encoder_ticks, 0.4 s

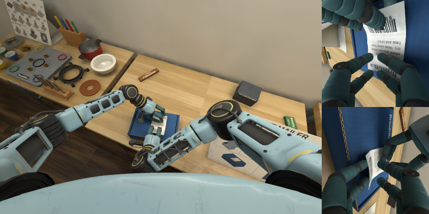R joints 54 -3 -124 96 9 -105 133, 338 22 108, 78 -16 -61, 60 -13 79, 15, tips 19 -20 131, 19 12 130, -19 11 130, -19 -18 132. L joints 42 27 -71 77 90 -59 -74, 418 -1 96, -19 -62 -76, 21 74 -64, 6, tips 19 11 131, 19 -11 131, -19 -11 131, -19 10 130. Torso joints 876. Base. Head 0 60. Camera 118 1 739, 49 0 -87, -1 -100 0
2658,2010,638,3136,2145,854,3558,15,19,-20,131,19,12,130,-19,11,130,-19,-18,132,2522,2352,1241,2921,3067,1377,1202,6,19,11,131,19,-11,131,-19,-11,131,-19,10,130,876,0,0,2048,2043,2736

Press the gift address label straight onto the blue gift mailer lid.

2651,1990,630,3158,2157,819,3573,17,19,-20,130,19,13,131,-19,13,131,-19,-18,131,2516,2343,1239,2901,3067,1383,1186,30,18,35,136,19,-12,131,-19,-11,131,-19,34,136,873,0,0,2048,2042,2736
